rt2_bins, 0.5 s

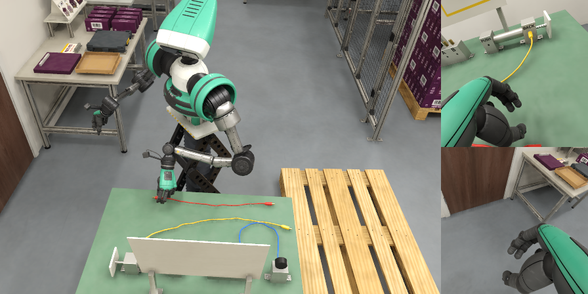R 381 -294 137, 31 9 -95, -7 -99 -12, 27, tips 15 26 125, 24 68 126, 6 68 125, -10 40 66, -21 39 60. L 306 212 65, 28 -11 -95, -34 -94 1, 27, tips 14 -26 124, 24 -67 125, 6 -68 125, -10 -40 66, -21 -40 60. Base. Camera 769 1290 1380, -45 -61 -66, -82 57 3

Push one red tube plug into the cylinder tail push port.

0 128 128 128 128 128 128 183 128 128 128 128 128 128 128 128 128 128 128 128 128 128 128 94 97 119 151 124 76 184 128 128 128 128 128 128 128 128 128 128 128 128 128 128 128 128 128 128
